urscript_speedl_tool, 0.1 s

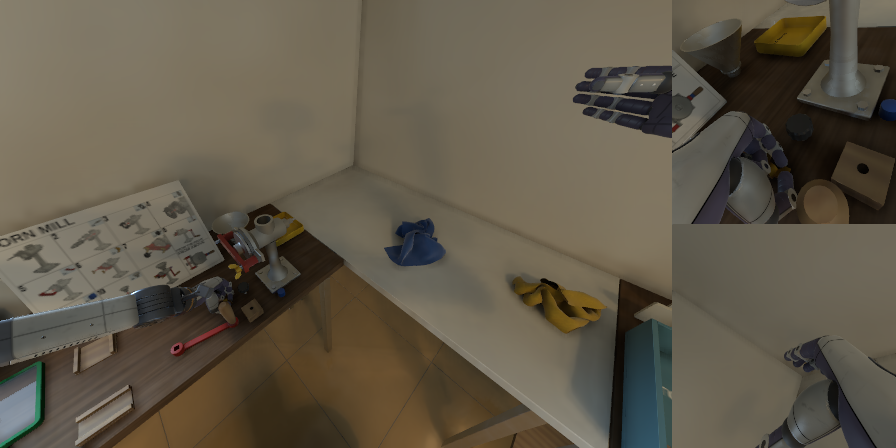R 356 47 358, -79 2 62, 62 4 79, 96, tips 15 -12 123, 21 106 124, 4 106 125, -13 107 122, -28 104 102. L -314 612 361, 34 94 3, 10 0 -100, 0, tips 17 -35 106, 19 -56 108, 7 -44 67, -9 -40 60, -21 -39 54. Head -2 40. Camera 619, 0 64 77, 100 0 0

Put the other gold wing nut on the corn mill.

speedl(in_tool([0.000, 0.000, 0.000, 0.00, 0.00, 0.00]), a=5) # right
rq_move(0) # right
set_thumb([0.000, 0.000, 0.000]) # right
set_index([0.000, 0.000, 0.000]) # right
set_middle([0.000, 0.000, 0.000]) # right
set_ring([0.000, 0.000, 0.000]) # right
set_little([0.000, 0.000, 0.000]) # right
speedl(in_tool([-0.002, 0.003, -0.076, -0.09, -0.23, 0.06]), a=5) # left
rq_move(255) # left
set_thumb([0.000, 0.000, 0.000]) # left
set_index([0.000, 0.000, 0.000]) # left
set_middle([0.000, 0.000, 0.000]) # left
set_ring([0.000, 0.000, 0.000]) # left
set_little([0.000, 0.000, 0.000]) # left
set_head([0.00, 0.00])
